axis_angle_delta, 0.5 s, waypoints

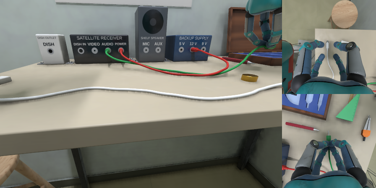R 487 -326 68, 15 -44 -89, -87 36 -33, 3, tips 0 -7 121, 7 0 121, 0 9 122, -10 0 122. L 320 201 109, -3 45 -89, 62 71 34, 38, tips 0 26 123, 26 0 123, 0 -26 123, -26 0 123. Base. Head -3 23. Camera 173 -5 70, 92 -5 -39, -5 -100 0

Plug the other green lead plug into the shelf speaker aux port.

right position: 1.5 8.0 5.1; rotation: -0.07 -0.04 1.00 26.9; gripper: 0.0; thumb: 0.0 0.9 -0.5; index: -1.4 0.0 -0.9; middle: 0.0 -1.7 -1.1; ring: 1.7 0.0 -1.1
left position: 0.0 0.0 0.0; rotation: -0.78 0.24 -0.58 0.5; gripper: 3.9; thumb: 0.0 0.0 0.0; index: 0.0 0.0 0.0; middle: 0.0 0.0 0.0; ring: 0.1 0.0 -0.1
base: 0.0 0.0 0.0
head: -0.6 -0.5
